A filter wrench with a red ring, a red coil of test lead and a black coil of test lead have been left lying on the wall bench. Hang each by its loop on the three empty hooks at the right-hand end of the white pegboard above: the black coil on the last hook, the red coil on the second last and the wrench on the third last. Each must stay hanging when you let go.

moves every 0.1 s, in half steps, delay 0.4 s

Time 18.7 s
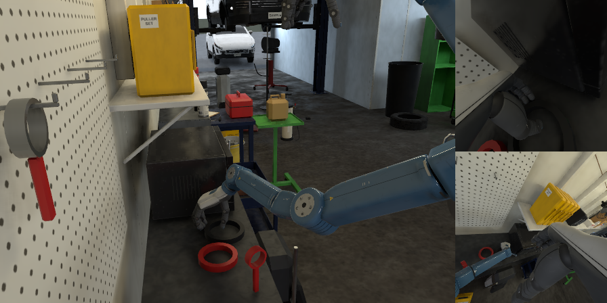C520 R561498535500600501419500558136t521485675i530648677m506649678r482650673l460647646e672470584 L478700583500600500596500473064t522475677i530389678m505389678r482388673l460389656e560625474

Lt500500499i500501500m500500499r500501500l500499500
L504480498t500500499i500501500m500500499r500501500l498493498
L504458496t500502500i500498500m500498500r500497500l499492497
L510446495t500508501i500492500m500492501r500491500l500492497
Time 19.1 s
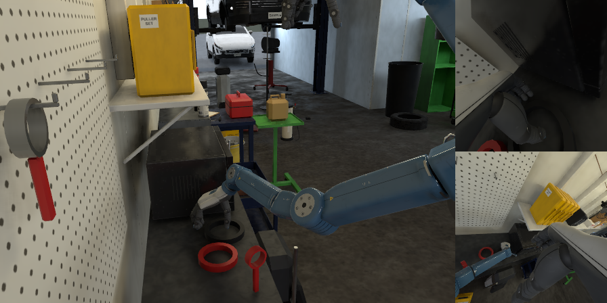C520 R562498535500600501419499558136t521485675i530648677m506649678r482650673l460647646e672470584 L478700583500600500596500473095t522492677i530375678m505375678r482374673l462376656e560625474

L521450489t500510501i500490500m500490501r500490500l500491496
L535466484t500511500i500490500m500490500r500490500l499491496e493506482
L545480478t500510500i500490500m500490500r500490500l499492496e497514476
L549492476t500510498m500489499r500490500l499491495e501518476
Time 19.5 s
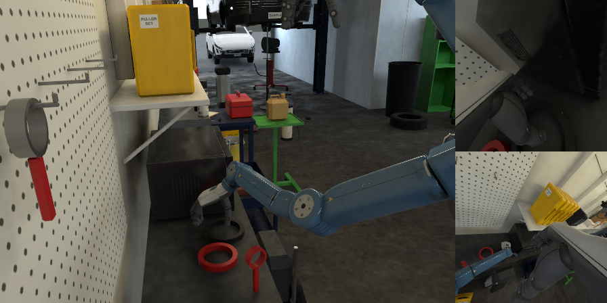C520 R561498535500600501419500558136t521485675i530648677m506649678r482650673l460647646e672470584 L478695583499600500596501473102t521495676i530372678m505372678r482371673l461369654e560625473

L547494478t500509498i500491498m500489499r500490499l500493496
L533498486t500510496i500489496m500489497r501490497l499489493
Lt500512494i500488494m500490495r501489495l500489494
Lt500510494i500489494m500490494r500489494l499484490
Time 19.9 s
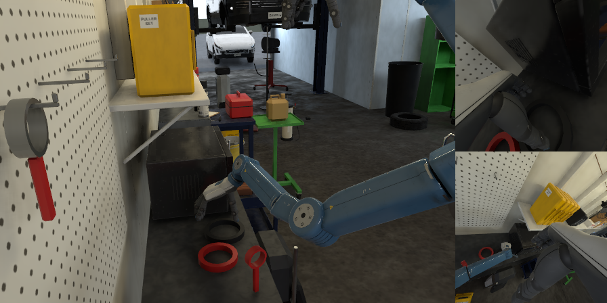C520 R562498535500600501419500558136t521485675i530648677m506649678r482650673l460647646e672470584 L485689580499600501596502473130t521510677i530358678m505358678r482357673l461361650e558629466

Lt500511493i500489492m500489493r500490493l500489493
Lt500512493i500489492m500489492r500491493l499488490
Lt501512492i500489491m500489491r500492493l500492494
Lt499508495i500492494r500491493l499490491
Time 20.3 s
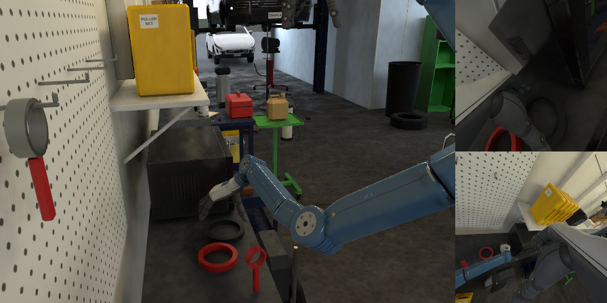C520 R562498535500600501419499558136t521485675i530648677m506649678r482650673l460647646e672470584 L490689578499600500596501473136t521524671i530345673m505344674r483343669l461352645e559632461

Ll499493494
Lt499501499r500497498
hold
hold
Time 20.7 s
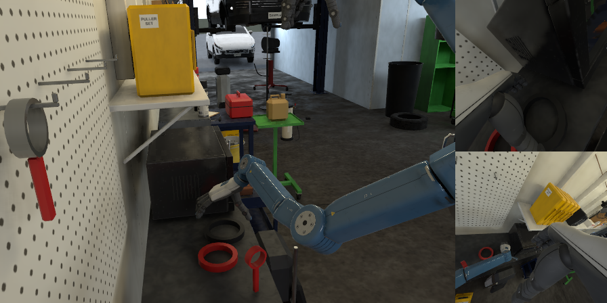C520 R561498535500600501419500558136t521485675i530648677m506649678r482650673l460647646e672470584 L490689578500600500596500473136t522538663i530331663m505330663r482332660l460337634e559632462

hold
L502500498
L504514496
L508532496
L508546496
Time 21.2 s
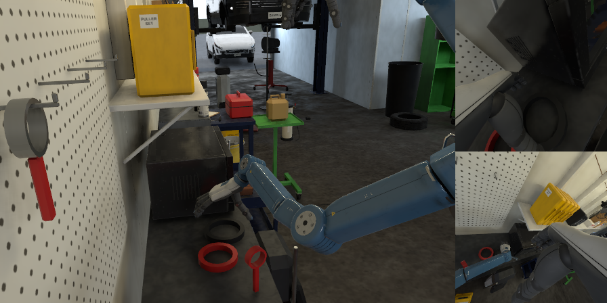C520 R562498535500600501419499558136t521485675i530648677m506649678r482650673l460647646e672470584 L490689578500600500596500473136t521540661i530329661m505328662r482327656l459331629e559632462

L506546498
L504538498
L504532498
L504526498
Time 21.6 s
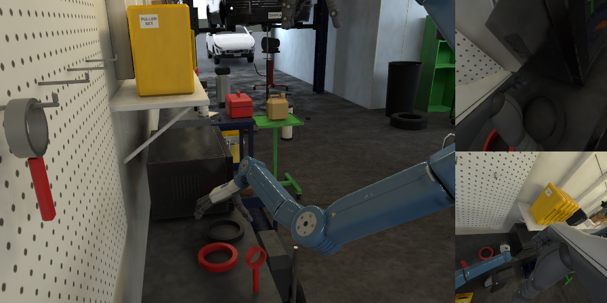C520 R561498535500600501419500558136t521485675i530648677m506649678r482650673l460647646e672470584 L490692578500600500596500473136t521540661i530329661m505328662r482327656l459331629e560633462

L504522496
L502510498
L502502498
hold
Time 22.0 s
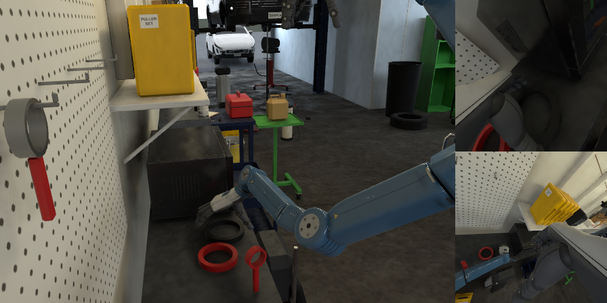C520 R561498535500600501419499558136t521485675i530648677m506649678r482650673l460647646e672470584 L491701578500600500596500473136t521540661i530329661m505328662r482327657l459331629e562635463

hold
Lt500498501i500502502m501502502r500502502l501503503
Lt500494502i500505504m501505504r500505504l501506505
Li500506504m500505504r500505504l501506505
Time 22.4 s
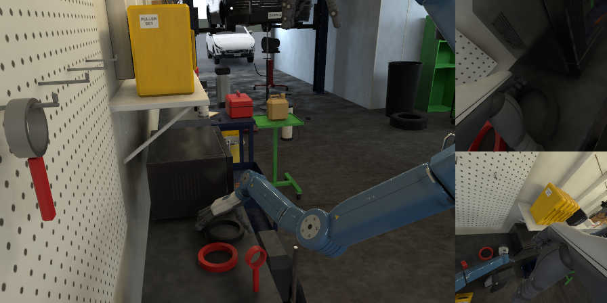C520 R561498535500600501419500558136t521485675i530648677m506649678r482650673l460647646e672470584 L491705577500600500596500473136t521540661i530329661m505328662r482327657l459331629e563636463

Lt500495502i500506504m500505504r500505504l500505504
Lt501496503i500505504m500504504r500505504l500502502
Lt501496503m500505503r500505504
Li500504503m500505504r500505504l500503502
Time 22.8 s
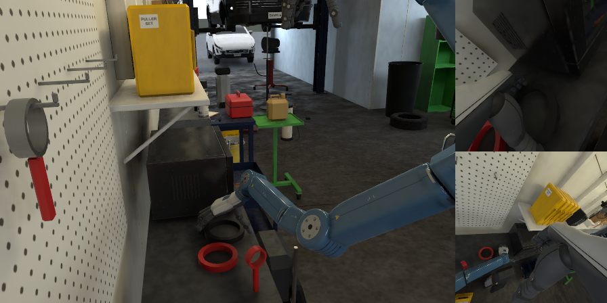C520 R562498535500600501419499558136t521485675i530648677m506649678r482650673l460647646e672470584 L491705577500600500596500473136t521535663i530332664m506331665r482331659l460336633e563636463

Lt500498501i500505503m500501500r500505504l500503503
Lt500498501i500505503m500499499r500506504l500503502
Lt500497502i499500500r500506504l500503503
Lt500497502i500499499r500506503l500504503
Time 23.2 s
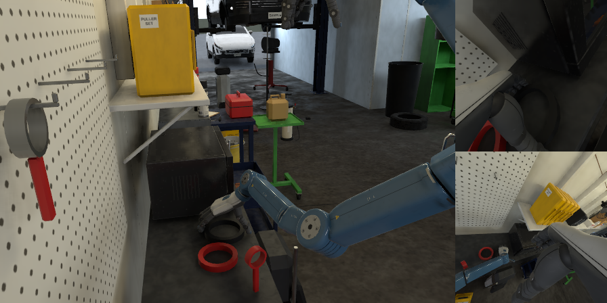C520 R561498535500600501419500558136t521485675i530648677m506649678r482650673l460647646e672470584 L491705577500600500596500473136t521530667i530338668m506336669r482337665l460339636e563636463

Lt500496501i500504501m500502500r500501500
Lt500484504i500512504m500506501r500499499
Lt501470507i499518506m500509502r500500499l500501501
Lt501466507i499520506m500509502r500505501
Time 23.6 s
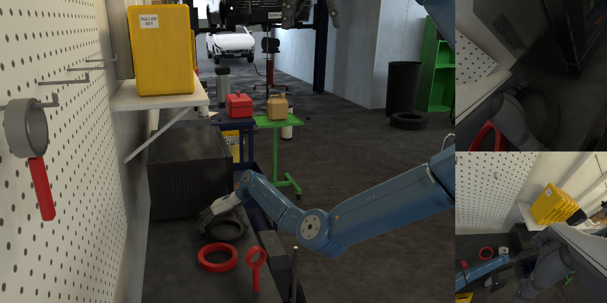C520 R561498535500600501419500558136t521485675i530648677m506649678r482650673l460647646e672470584 L491704577500600500596500473136t521527668i530340670m506336669r483344670l460344639e563636463

Lt501466507m500509502l500501501
Li499520507m500510503
hold
hold
L502488498
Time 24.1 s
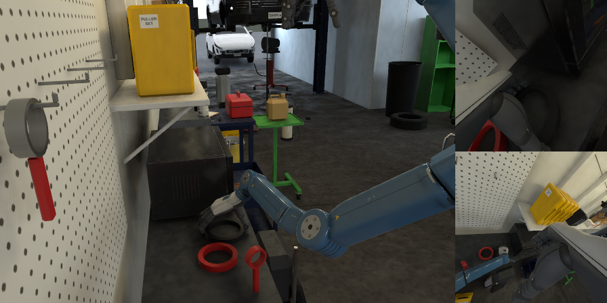C520 R562498535500600501419499558136t521485675i530648677m506649678r482650673l460647646e672470584 L491704577500600500596500473136t522523670i530342671m506339669r482344669l460347642e563636463

L502474496
L502452494t498469505i499523506
L502434490e480482495
L503416482498502502500
L501404476496502502500
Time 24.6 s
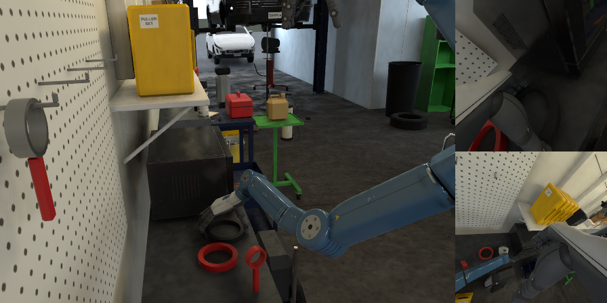C520 R562498535500600501419499558136t521485675i530648677m506649678r482650673l460647646e672470584 L491704577500600500596500473136t523522671i530340671m505338670r482344669l460347642e563636463

L499396474494504506500t497469505m501511502
L493396472492506510500
L487394471489508513500e465464488
L482394467485510517500e461458488
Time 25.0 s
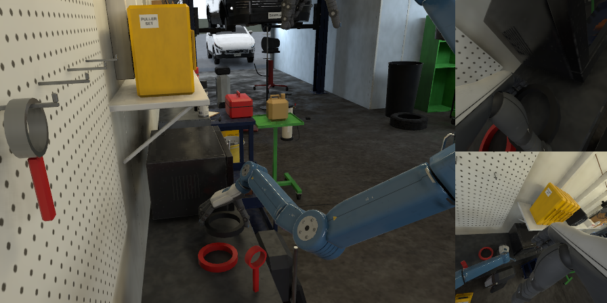C520 R561498535500600501419500558136t521485675i530648677m506649678r482650673l460647646e672470584 L491693576499600500596501473136t523522671i530341670m505338670r482344669l460347642e560635459

L480392465483512523500e461456488
L480392463483512525500t496469505r501506502e463456486
L478392463481512527500e463454484
L478392461481512527500e463452484
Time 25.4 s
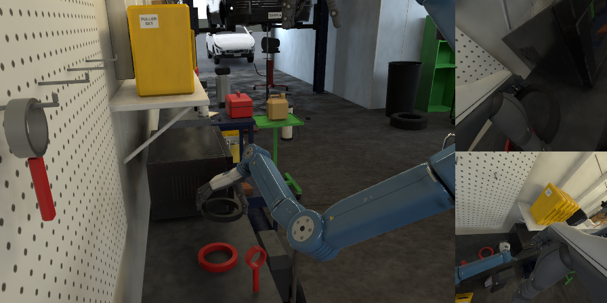C520 R562498535500600501419499558136t521485675i530648677m506649678r482650673l460647646e672470584 L489672570491600496595507469136t522522671i530341670m505338670r482344669l460347642e554631454

L478394461481512529500e465452482
L476394461481514529500e465452478
L478396463479514529500e467452476
L478396461479512529500e467450474
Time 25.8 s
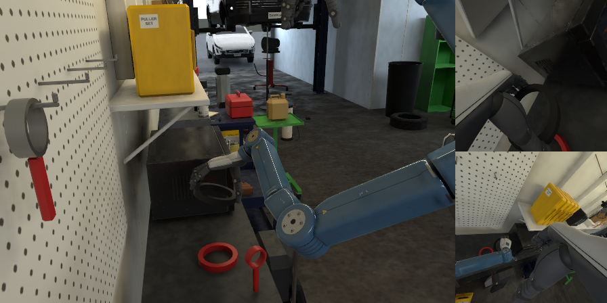C520 R561498535500600501419500558136t521485675i530648677m506649678r482650673l460647646e672470584 L482648561470594485588522459136t521522671i530341670m506338670r482344669l460347642e544621447

L476394461480512531500e468448468
L476396461480514531500
L478398459481514529500t497470505r501508502
L478398459481512529500
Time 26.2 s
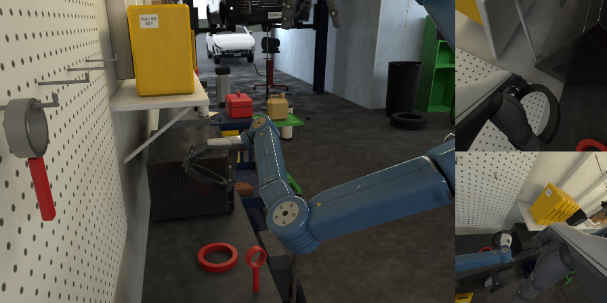C520 R561498535500600501419500558136t521485675i530648677m506649678r482650673l460647646e672470584 L477629554452585478579532448136t521522671i530341670m506338670r482344669l460347642e539614441

L478398459480512531500e476450459
L478398461480512531500e476448453
L476398461483514529500e481450449
L476400459483514529500e485454447
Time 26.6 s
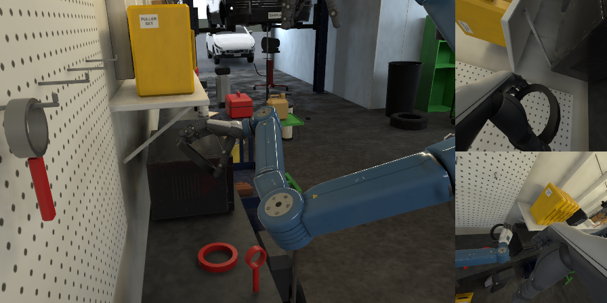C520 R561498535500600501419500558136t521485675i530648677m506649678r482650673l460647646e672470584 L469605544430566473564540434136t521522671i530341670m506338669r483344669l460347642e531602430

L474400457483512529500e487454445
L476400459483512529500e489454445
L474398459483512529500e491452441
L474398459485512527500
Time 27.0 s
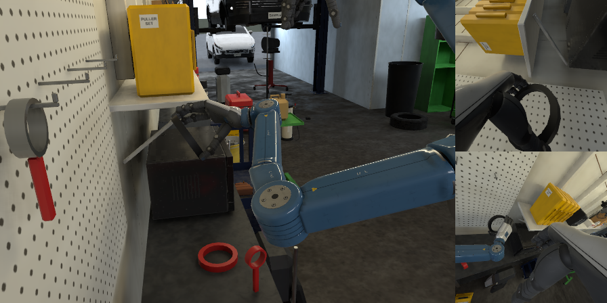C520 R561498534500600501419500558136t521485675i530648677m506649678r482650673l460647646e672470584 L464586537416548472549543424136t521522671i531341670m506338669r483344669l460347642e528594422

L470404460485512525500
L464406464487512523500
L456412466489508519500t497471505
L449416469491508516500e499460472
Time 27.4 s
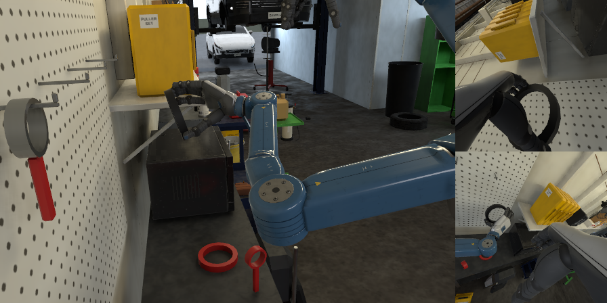C520 R561498534500600501419500558136t521485675i530648677m506649678r482650673l460647646e672471584 L456562528406523476531541414136t521522671i531341670m506338669r483344669l460347642e525582405

L443424475493506512500e499462480
L437430477496504510500
L445448485
L458462490
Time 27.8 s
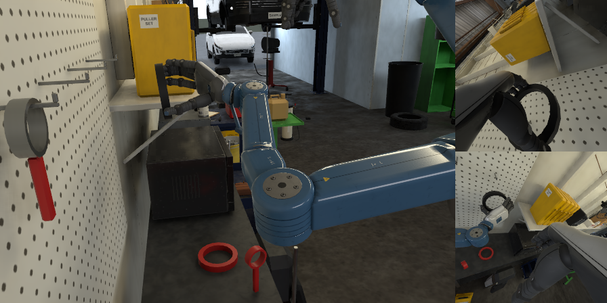C520 R561498534500600501419499558136t521485675i530648677m506649678r482650673l460647646e672471584 L448545521402507481520536409136t521522671i531341670m506338669r483344669l460347642e526576398

L480480497
hold
hold
L508496500
